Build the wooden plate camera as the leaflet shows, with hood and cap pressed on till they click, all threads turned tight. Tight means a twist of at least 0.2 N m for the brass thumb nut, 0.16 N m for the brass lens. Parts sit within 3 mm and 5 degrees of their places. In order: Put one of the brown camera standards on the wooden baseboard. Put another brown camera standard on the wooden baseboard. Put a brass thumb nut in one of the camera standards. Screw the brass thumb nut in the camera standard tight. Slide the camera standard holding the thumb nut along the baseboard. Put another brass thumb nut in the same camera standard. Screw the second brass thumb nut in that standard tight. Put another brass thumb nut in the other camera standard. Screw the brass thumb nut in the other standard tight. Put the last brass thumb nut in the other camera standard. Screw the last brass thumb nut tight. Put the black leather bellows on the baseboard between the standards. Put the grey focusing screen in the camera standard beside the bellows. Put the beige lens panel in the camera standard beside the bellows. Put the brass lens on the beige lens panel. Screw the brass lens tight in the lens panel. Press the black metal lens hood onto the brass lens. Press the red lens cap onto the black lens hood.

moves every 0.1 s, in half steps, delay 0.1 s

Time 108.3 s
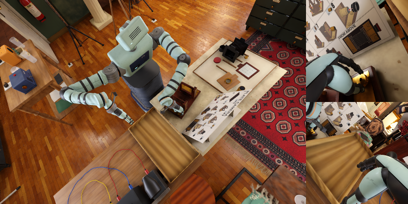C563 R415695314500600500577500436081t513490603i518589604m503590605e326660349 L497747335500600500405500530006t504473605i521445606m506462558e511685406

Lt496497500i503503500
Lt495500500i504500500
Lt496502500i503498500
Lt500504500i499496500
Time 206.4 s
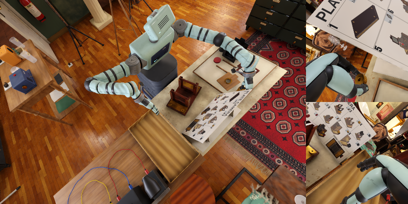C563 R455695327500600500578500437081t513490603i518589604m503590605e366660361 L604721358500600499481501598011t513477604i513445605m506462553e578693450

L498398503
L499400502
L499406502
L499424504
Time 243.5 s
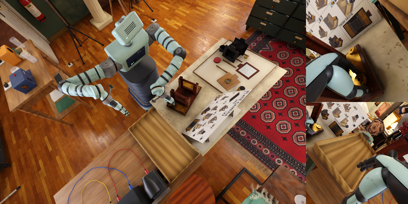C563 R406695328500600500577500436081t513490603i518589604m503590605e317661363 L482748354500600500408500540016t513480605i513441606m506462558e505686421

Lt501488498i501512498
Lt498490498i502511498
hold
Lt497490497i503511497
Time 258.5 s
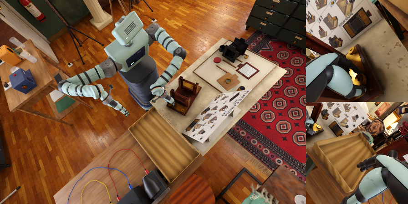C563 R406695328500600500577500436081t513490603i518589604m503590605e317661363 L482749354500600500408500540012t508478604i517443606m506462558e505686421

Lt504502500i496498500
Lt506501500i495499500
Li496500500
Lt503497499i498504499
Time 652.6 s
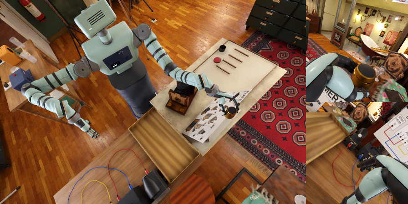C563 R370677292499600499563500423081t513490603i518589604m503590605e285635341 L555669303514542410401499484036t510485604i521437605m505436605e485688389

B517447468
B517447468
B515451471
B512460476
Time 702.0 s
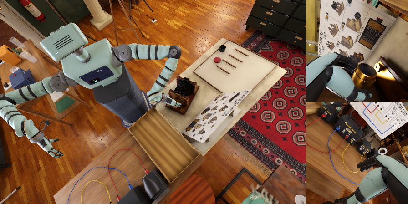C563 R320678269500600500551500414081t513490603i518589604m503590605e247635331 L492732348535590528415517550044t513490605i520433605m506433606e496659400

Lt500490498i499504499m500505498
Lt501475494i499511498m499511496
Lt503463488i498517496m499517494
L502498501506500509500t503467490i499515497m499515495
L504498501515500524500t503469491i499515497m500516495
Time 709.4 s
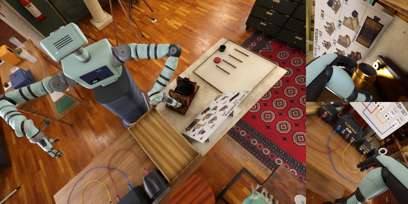C563 R320678269500600500551500414081t513490603i518589604m503590605e247636331 L492732348532590529415514550051t513493605i520429605m506429606e496656400

hold
hold
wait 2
Lt500496500i500505500m500505500
hold
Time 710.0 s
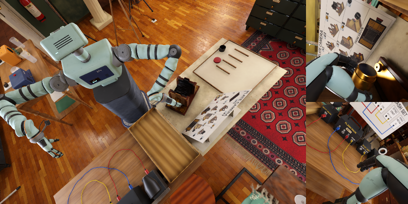C563 R320678269500600500551500414081t513490603i518589604m503590605e247636331 L492732348535590528415517551051t513493605i520429605m506429606e496657399

Lt500496500i500505500m500505500
Lt500496500i500505500m500504500
Lt500491499m500505499
Lt501476495i499511498m499511497
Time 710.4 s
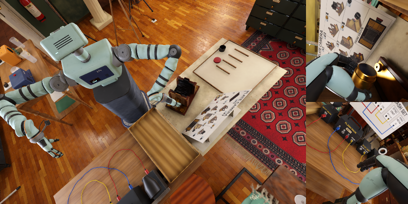C563 R320678269500600500551500414081t513490603i518589604m503590605e247636331 L492732348535590528415517551042t513489605i520435605m505435606e496657399

Lt503463488i498517496m499516494
Lt503467490i499514496m499514495
L503496500506500509500t502470491i499515496m500515495
L504496498515500524500t502475494i499512498m500512497
L507496498526500539500t501481496i499509499m500509498
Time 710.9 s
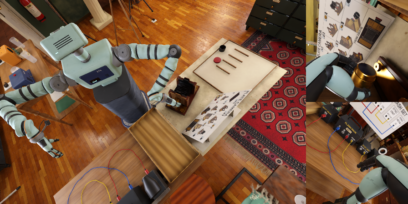C563 R320678269500600500551500414081t513490603i518589604m503590605e247636331 L492732348532590529415514551037t513487605i520437605m505437605e496656400

L510498497533500552500t501486498i499506500m500507499
L511498496536500562500t500489498i500505499m500505499
L509498494538500566500t500491499i500503500m500504500
L509500494538500566500t500493499i500502499m500503499
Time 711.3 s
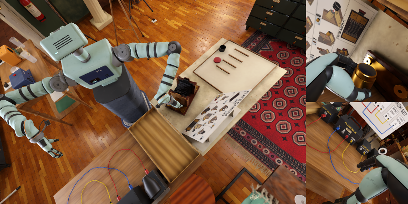C563 R320678269500600500551500414081t513490603i518589604m503590605e247636331 L493732348499586550418470549039t513488605i520437605m505437605e496652401

L508502496538500563500t500492499
L508502496538500563500t500489499i499504499m500504499
L506502495538500563500t500485498i499506499m500506499
L505504496536500562500t500480496i499509499m500509498
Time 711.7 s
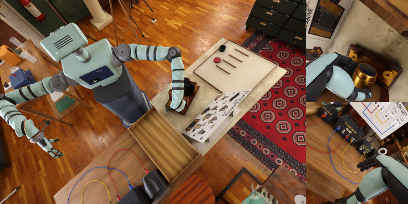C563 R320678269500600500551500414081t513490603i518589604m503590605e247635331 L493733348466563570440428535040t514489605i520436605m506437605e494657392

L504504498532500557500
L504502498524502541500t500482497
L501498498511502518500t499484497i499508499m499508498
L501496498t499486498i499507499m499507498
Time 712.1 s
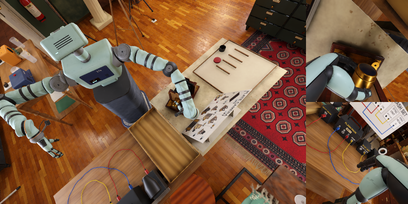C563 R320678269500600500551500414081t513490603i518589604m503590605e247635331 L493733348445521581481403512038t514487605i520436605m506436605e487668376

Lt499488498i499506499m499506498
Lt499490499i500505499m500505499
L499498502500500500500
Lm500506499
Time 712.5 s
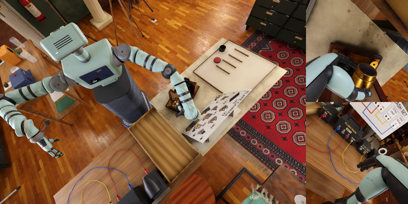C563 R320678269500600500551500414081t513490603i518589604m503590605e247635331 L493733348445519582483402511039t513487605i520436606m505436605e486669375

hold
hold
hold
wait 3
L499492502487500480500t500492499i499503499m500504499
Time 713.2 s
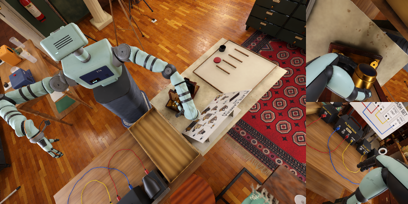C563 R320678269500600500551500414081t513490603i518589604m503590605e247635331 L493733348445519582483402511039t513488605i520436605m505436606e487669375

L500488500474500458500t500498500i500501500m500501500
L498486503463500440500t500501500i500499500m500499500
L495484506455500426500t500501500i500499500m500499500
L491484508452500424500t501501500i500498500m500498500
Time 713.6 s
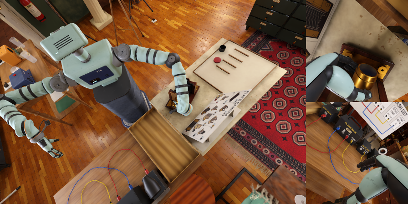C563 R320678269500600500551500414081t513490603i518589604m503590605e247635331 L493733347455546576456414526041t513489605i520436605m506436606e493660387

L490488507452500424500t501502500i500497500m500497500
L487492508453500422500t500504500i500494500m500493500
L487494508452500424500t500503500
L488496509456500429500m500497500
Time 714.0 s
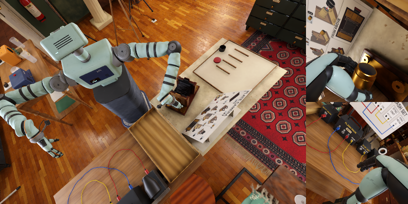C563 R320678269500600500551500414081t513490603i518589604m503590605e247636331 L493732348503587548417475549049t513492605i520431605m506430606e496651400

L490498507463500440500i500499500
L493498502478500463500t500499500
hold
L499500502500500497500
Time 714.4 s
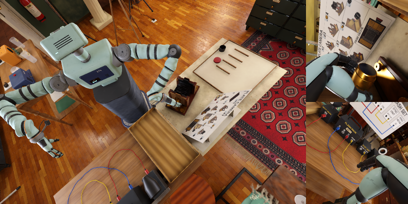C563 R320678269500600500551500414081t513490603i518589604m503590605e247636331 L492731348534590528415517550052t513493605i520429605m506429606e496655398

L500498503
Lt500498500i500503500m500503500
Lt500493500i500509500m500509500
Lt500490499i500507500m500506499
Lt499496500i500505500m500506499
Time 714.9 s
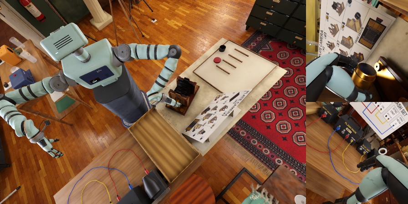C563 R320678269500600500551500414081t513490603i518589604m503590605e247635331 L492732348535589528415517550046t513491605i520432605m506432606e496656398

Lt500495500i499503500m500505499
Lt501478495i499512498m499512496
Lt504462487i498519495m499519493
Lt504458483i498521494m499521492
Lt504458482i498523493m499523491
L502496501506500509500t504461484i498522494m499522492
L503498500513500520500t503465487i498519495m500519494
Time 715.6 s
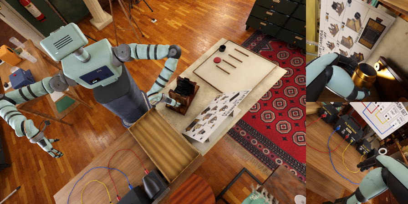C563 R320678269500600500551500414081t513490603i518589604m503590605e247635331 L492732348535589528415517550037t513486605i520436605m505436605e496656398

L503498500520500530500t503470491i498516497m500516496
L506498499522500537500t502475494i498513498m500513497
L506498499523500540500t501480496i499511498m499512497
L506498499524500541500t501484497i499509499m499510498
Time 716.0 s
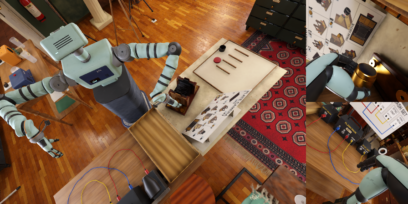C563 R320678269500600500551500414081t513490603i518589604m503590605e247635331 L492732348519590539414497551037t513486605i520436605m506436605e496652400

L506498499524500541500t501486498i499508499m500509498
L506498499523500540500
L504498498521500536500t501479496i499511498m500511497
L503498500517500530500t501474493i499513497m499513496
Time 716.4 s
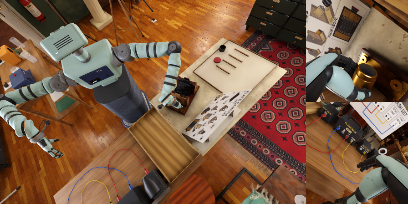C563 R320678269500600500551500414081t513490603i518589604m503590605e247635331 L492732348489582556422457546039t513488605i520436606m506436606e496651399

L501498498510500517500t502472493m499514496
L500496500t502473493
L499496502500500500500
hold
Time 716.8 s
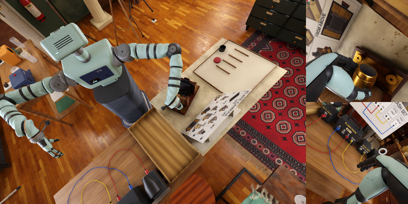C563 R320678269500600500551500414081t513490603i518589604m503590605e247635331 L493732348477574563429443542038t513487605i520437605m505437606e496652397

Lt501475493m500513496
L500496500504500505500
L502498501508500513500t501476494i499512497m500512496
L500498500511500518500
L501498498512500521500
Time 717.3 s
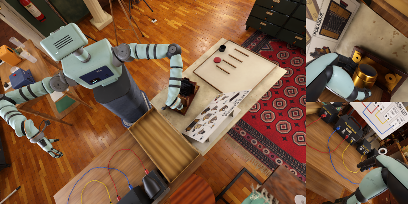C563 R320678269500600500551500414081t513490603i518589604m503590605e247635331 L493732348474572565432439540038t513487604i520437605m506437606e495652396

L503498500513500522500
L502498501513502522500
L502500501513500522500t501474494
L500500500515500524500
